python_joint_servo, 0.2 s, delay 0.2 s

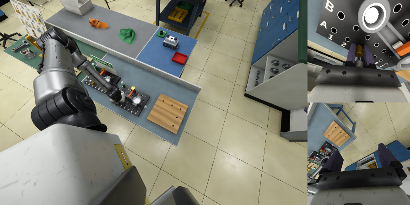R joints 117 29 -98 84 113 -98 55, 555 -145 565, 0 0 -100, 0 -100 0, 94. L joints 10 85 -85 122 25 -39 -52, 131 437 26, 0 0 -100, 85 -53 0, 19. Torso joints 490. Base. Head 57 69. Camera 190 47 793, 19 30 -93, 84 -54 0
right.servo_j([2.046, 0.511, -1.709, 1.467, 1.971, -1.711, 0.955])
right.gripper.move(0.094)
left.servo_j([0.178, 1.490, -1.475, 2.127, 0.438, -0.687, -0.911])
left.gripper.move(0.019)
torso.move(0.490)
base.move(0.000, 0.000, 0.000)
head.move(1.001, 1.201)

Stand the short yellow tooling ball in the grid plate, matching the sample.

left.servo_j([0.174, 1.471, -1.477, 2.103, 0.431, -0.682, -0.909])
left.gripper.move(0.000)
head.move(0.999, 1.201)
